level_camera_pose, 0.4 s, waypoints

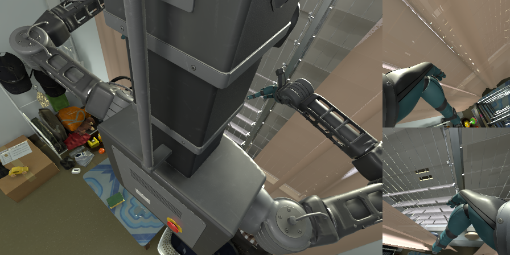R 338 540 657, -57 71 42, 72 20 66, 96, tips 15 -12 123, 21 106 124, 4 106 125, -13 107 122. L -208 482 929, -21 98 -1, -65 -15 -75, 96, tips 15 12 123, 21 -106 124, 4 -106 125, -13 -107 122. Base. Camera 1794, 9 77 64, 99 -11 0
R585635414443571542572520566096t500500500i500500500m500500500r500500500 L448621482479598499435485425096t500500500i500500500m500500500r500500500 B500500500

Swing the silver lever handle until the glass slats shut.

R586647419446567552577513563096
